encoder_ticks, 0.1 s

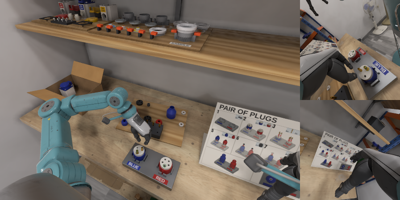R joints 118 21 -51 98 71 -113 66, 491 -75 342, 9 11 -99, 99 6 10, 96, tips 15 -12 123, 21 106 124, 4 106 125. L joints 135 92 -106 129 116 -69 -25, 374 294 123, 2 -2 -100, -47 88 -3, 8, tips 15 -31 124, 15 -63 125, 7 -44 68. Torso joints 237. Base. Camera 202 -31 668, 42 64 -65, 84 -55 0
3387,2285,1466,3168,2856,758,2799,96,15,-12,123,21,106,124,4,106,125,3581,3093,844,3511,3369,1264,1764,8,15,-31,124,15,-63,125,7,-44,68,237,0,0,2048

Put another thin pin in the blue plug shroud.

3387,2285,1466,3168,2856,758,2799,96,15,-12,123,21,106,124,4,106,125,3560,3058,846,3374,3423,1214,1617,10,15,-30,124,15,-64,125,7,-44,73,237,0,0,2048
